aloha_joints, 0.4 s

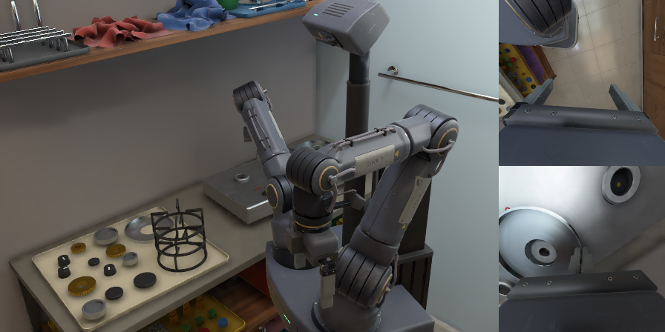R joints 83 35 -32 62 24 69 -4, -26 -749 922, 0 0 -100, 95 -30 0, 3. L joints 38 -31 21 108 -8 94 -20, 217 305 1169, 0 0 -100, 0 100 0, 110. Torso joints 509. Base. Camera 531 1015 1781, -25 -86 -44, -95 30 -5
[0.660, -0.533, 0.372, 1.889, -0.145, 1.641, -0.344, 1.00, 1.447, 0.603, -0.550, 1.076, 0.426, 1.204, -0.071, 0.03, 0.509, 0.000, 0.000, 0.000]

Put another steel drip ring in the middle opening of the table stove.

[0.660, -0.533, 0.372, 1.889, -0.145, 1.640, -0.344, 1.00, 1.451, 0.610, -0.548, 1.076, 0.429, 1.199, -0.074, 0.00, 0.510, 0.000, 0.000, 0.000]
